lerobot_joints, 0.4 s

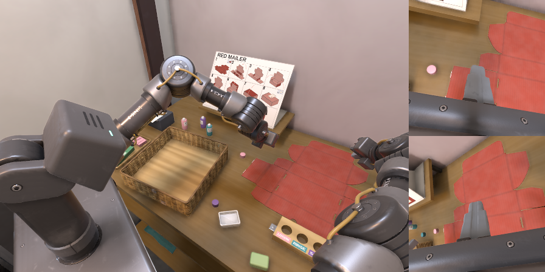R joints 107 4 -148 36 3 41 -11, 842 -94 213, 49 53 -69, 31 -85 -44, 0. L joints 119 9 -126 89 -63 -15 5, 703 170 173, 66 19 -73, 28 -96 0, 0. Torso joints 665. Base. Camera 132 -267 751, 42 66 -62, 82 -57 -5
{"right_j1.pos": 106.8, "right_j2.pos": 4.4, "right_j3.pos": -147.7, "right_j4.pos": 36.3, "right_j5.pos": 3.0, "right_j6.pos": 40.7, "right_j7.pos": -11.4, "right_grip.pos": 0, "left_j1.pos": 118.5, "left_j2.pos": 9.2, "left_j3.pos": -126.3, "left_j4.pos": 89.3, "left_j5.pos": -62.8, "left_j6.pos": -14.6, "left_j7.pos": 4.8, "left_grip.pos": 0, "t1.pos": 664.6, "forward.pos": 0.0, "left.pos": 0.0, "turn_left.pos": 0.0}

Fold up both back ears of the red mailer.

{"right_j1.pos": 101.7, "right_j2.pos": 8.4, "right_j3.pos": -139.7, "right_j4.pos": 45.7, "right_j5.pos": -13.8, "right_j6.pos": 8.8, "right_j7.pos": -43.0, "right_grip.pos": 0, "left_j1.pos": 112.9, "left_j2.pos": 10.4, "left_j3.pos": -124.3, "left_j4.pos": 82.0, "left_j5.pos": -61.7, "left_j6.pos": -12.5, "left_j7.pos": -2.4, "left_grip.pos": 1, "t1.pos": 665.8, "forward.pos": 0.0, "left.pos": 0.0, "turn_left.pos": 0.0}
